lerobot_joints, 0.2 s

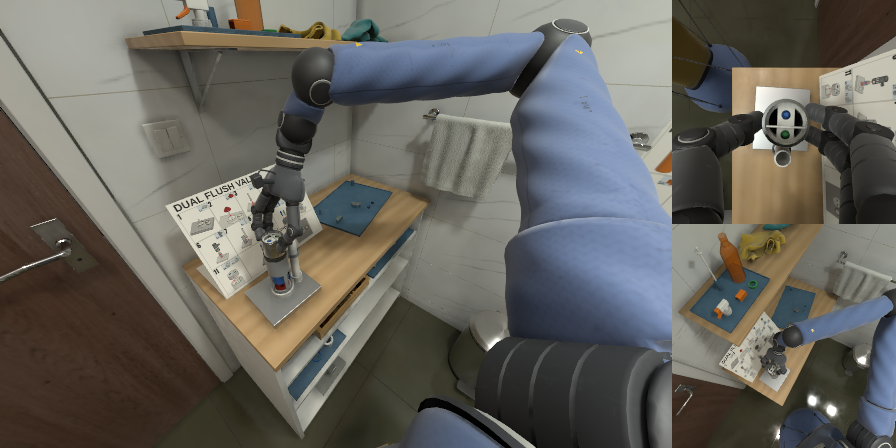R joints 124 47 -106 127 -60 33 159, 572 -99 216, -12 38 -92, 94 34 2, 44, tips 0 -33 176, 15 33 178, -15 34 178. Torso joints 540. Base. Head -27 37. Camera 133 -45 570, 71 -36 -60, -46 -89 0
{"j1.pos": 123.9, "j2.pos": 47.5, "j3.pos": -105.9, "j4.pos": 126.6, "j5.pos": -60.5, "j6.pos": 33.4, "j7.pos": 158.7, "grip.pos": 29, "thumb_x.pos": 0.0, "thumb_y.pos": -33.2, "thumb_z.pos": 175.9, "index_x.pos": 15.2, "index_y.pos": 32.9, "index_z.pos": 177.9, "middle_x.pos": -15.2, "middle_y.pos": 33.7, "middle_z.pos": 177.9, "t1.pos": 539.8, "forward.pos": 0.0, "left.pos": 0.0, "turn_left.pos": 0.0, "pan.pos": -27.1, "tilt.pos": 36.5}

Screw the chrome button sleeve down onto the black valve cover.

{"j1.pos": 124.0, "j2.pos": 47.4, "j3.pos": -105.8, "j4.pos": 126.6, "j5.pos": -60.6, "j6.pos": 33.6, "j7.pos": 158.8, "grip.pos": 19, "thumb_x.pos": 0.0, "thumb_y.pos": -4.4, "thumb_z.pos": 165.2, "index_x.pos": 15.2, "index_y.pos": 9.0, "index_z.pos": 170.9, "middle_x.pos": -15.2, "middle_y.pos": 10.5, "middle_z.pos": 171.1, "t1.pos": 539.7, "forward.pos": -0.1, "left.pos": 0.0, "turn_left.pos": 0.0, "pan.pos": -27.0, "tilt.pos": 36.5}
